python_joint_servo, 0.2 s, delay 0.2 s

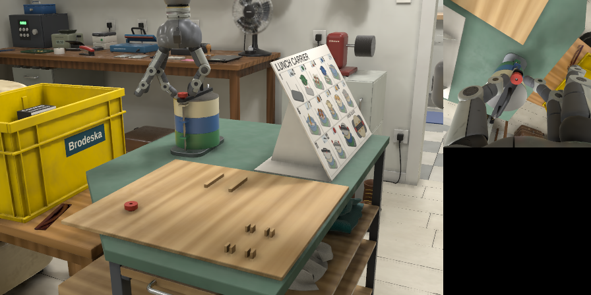R joints 10 58 21 57 -42 80 -42, 780 0 182, 0 0 -100, 88 48 0, 28, tips 0 -28 176, 30 107 171, 0 23 178, -30 102 173. Torso joints 758. Base. Camera 59 1044 415, 48 -83 -30, -87 -50 -2
arm.servo_j([0.175, 1.019, 0.367, 0.997, -0.732, 1.398, -0.739])
arm.gripper.move(0.028)
arm.move_thumb(0.000, -0.028, 0.176)
arm.move_index(0.030, 0.107, 0.171)
arm.move_middle(0.000, 0.023, 0.178)
arm.move_ring(-0.030, 0.102, 0.173)
torso.move(0.758)
base.move(0.000, 0.000, 0.000)

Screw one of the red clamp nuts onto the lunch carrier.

arm.servo_j([0.203, 1.029, 0.428, 1.002, -0.794, 1.404, -1.192])
arm.gripper.move(0.008)
arm.move_thumb(0.000, -0.022, 0.175)
arm.move_index(0.030, 0.123, 0.158)
arm.move_middle(0.000, 0.017, 0.176)
arm.move_ring(-0.030, 0.123, 0.158)
